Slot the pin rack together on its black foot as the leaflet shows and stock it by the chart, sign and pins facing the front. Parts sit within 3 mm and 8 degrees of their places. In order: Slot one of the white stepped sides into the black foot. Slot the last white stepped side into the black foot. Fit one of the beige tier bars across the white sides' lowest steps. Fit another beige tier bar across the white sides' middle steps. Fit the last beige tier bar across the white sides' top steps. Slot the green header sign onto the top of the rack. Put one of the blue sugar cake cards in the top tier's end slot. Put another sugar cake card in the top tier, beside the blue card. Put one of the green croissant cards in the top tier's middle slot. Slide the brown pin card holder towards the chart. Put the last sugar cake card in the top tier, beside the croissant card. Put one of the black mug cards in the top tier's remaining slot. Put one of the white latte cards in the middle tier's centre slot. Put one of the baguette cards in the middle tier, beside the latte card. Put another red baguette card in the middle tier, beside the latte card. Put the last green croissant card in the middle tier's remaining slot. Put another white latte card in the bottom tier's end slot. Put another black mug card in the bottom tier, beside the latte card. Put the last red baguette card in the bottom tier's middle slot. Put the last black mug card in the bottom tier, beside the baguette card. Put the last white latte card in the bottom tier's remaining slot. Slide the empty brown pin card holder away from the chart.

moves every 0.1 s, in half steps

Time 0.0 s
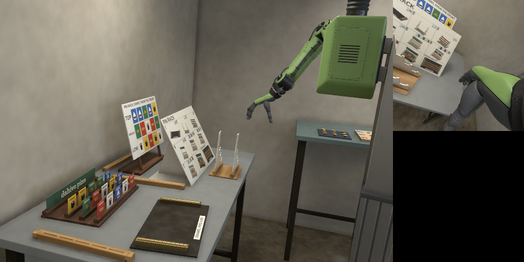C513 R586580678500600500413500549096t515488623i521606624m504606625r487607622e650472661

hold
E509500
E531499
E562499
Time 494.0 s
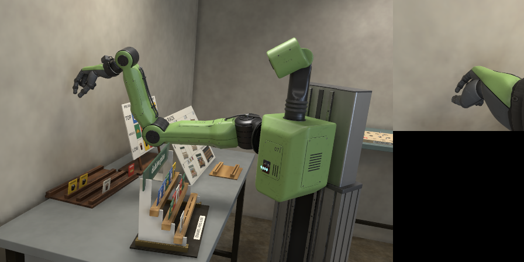C513 R400545562456590492425469558000t520541624i521568625m505535576r491533567e469577564

hold
hold
R498524492503500497500
R493552481509498494500
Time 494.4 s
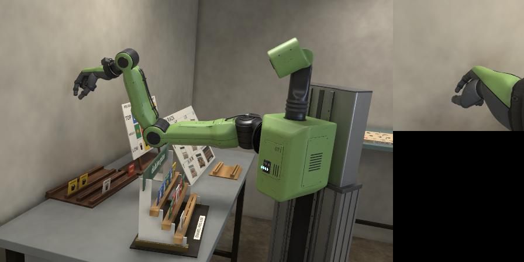C513 R400549561458590493424469557000t520541624i521568625m505535576r491533567e470578564

R492574475512496491500
R494582475512496491500
R493584473512496491500
R495586472512494491500
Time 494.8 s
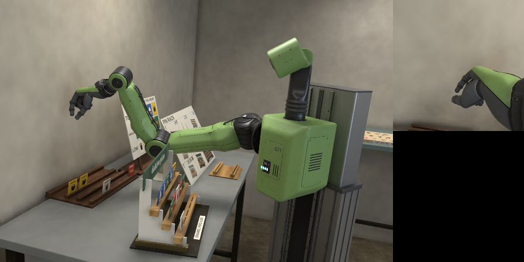C513 R398567556464593501420469552000t520541624i521568625m505535576r491533567e472589564

R495588472513492493500
R495588472511492493500
R498586474509492494500
R500586473509492494500
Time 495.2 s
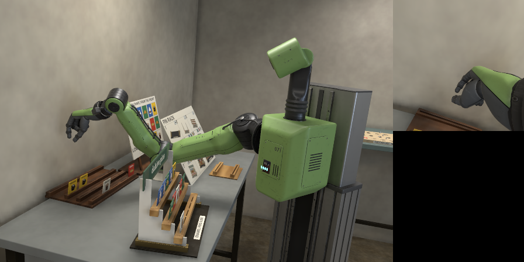C513 R398586551468595507416469544000t520541624i521568625m505535576r491533567e476600565

R500588473509490494500
R500586473507490496500
R501586473505490497500
R502586475505488495500
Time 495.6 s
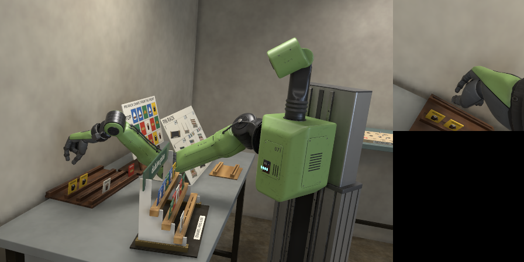C513 R398605545471595509412470536000t520541624i521568625m505535576r491533567e482610566

R503576479503490495500
R504560483501492498500
R503532489
R501510496
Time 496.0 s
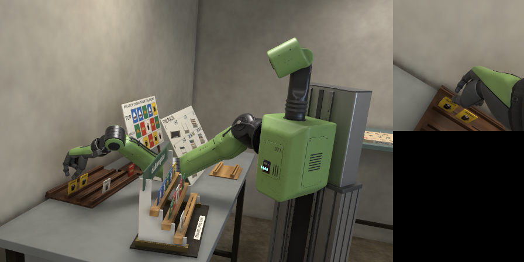C513 R399616543472596509410471531000t520541624i521568625m505535576r491533567e486616567

hold
hold
R504506499
R508512498
R510514498
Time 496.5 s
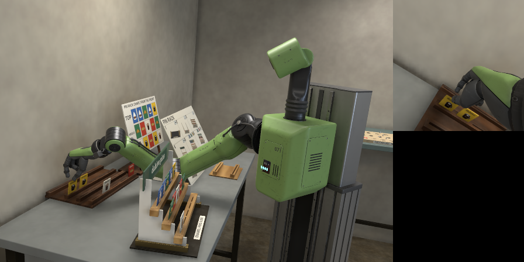C513 R400617542472596509410471531000t520541624i521568625m505535576r491533567e487617567

R508512498
R504512499
R500514500
R494518501500500498500
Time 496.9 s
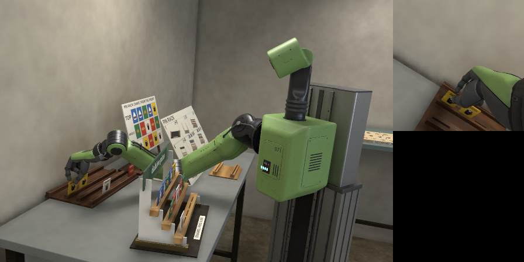C513 R401620542472596509410471531000t520541624i521568625m505535576r491533567e489619568

R490518502
R492510502
hold
hold
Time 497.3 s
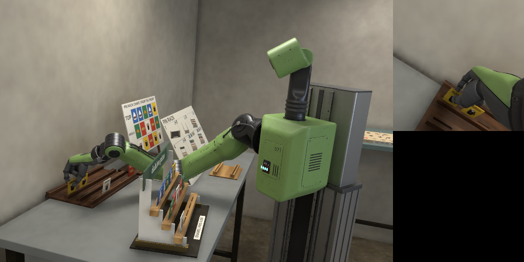C513 R399623543473596509409472531000t520541624i521568625m505535576r491533567e489619568

hold
hold
Rt501507497i500492500
hold
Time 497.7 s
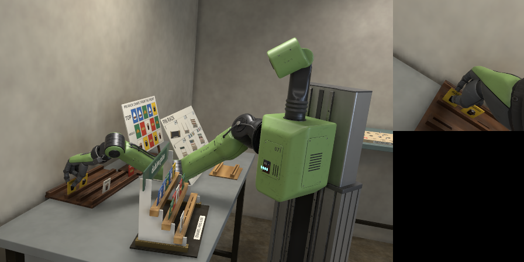C513 R399623543473596508409472531000t520543624i521566626m505535576r491533567e489619568

hold
hold
Rt501504498i500496499
Rt501505498i501495499
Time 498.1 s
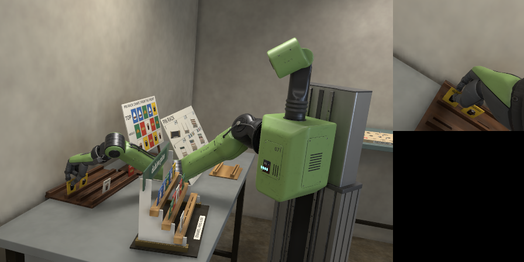C513 R399623543473596508409472531000t521547622i521561626m505535576r491533567e489619568

Rt501506497i501494498
Rt501507497i500493498
Ri499493498
Rt500507497i498492498
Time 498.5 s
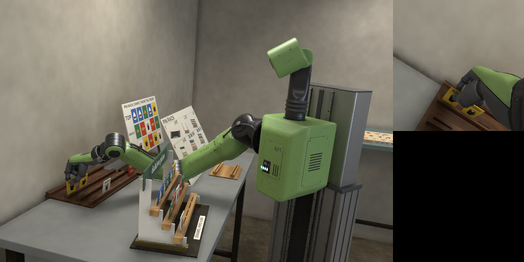C513 R399623543473596508409472531000t521548621i522560626m505535576r491533567e489619568

hold
hold
R500492498
R500482498
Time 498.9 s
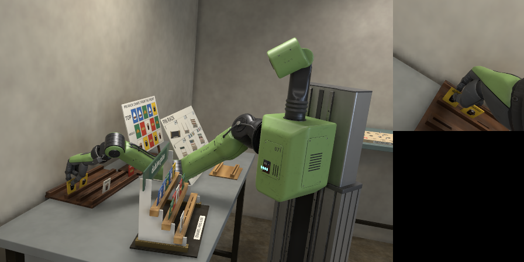C513 R399622543473596508409472531000t520548621i521560626m505535576r491533567e489619568

R500474500500500502500
R502464501
R503442503499506502500
R504420507493510506500
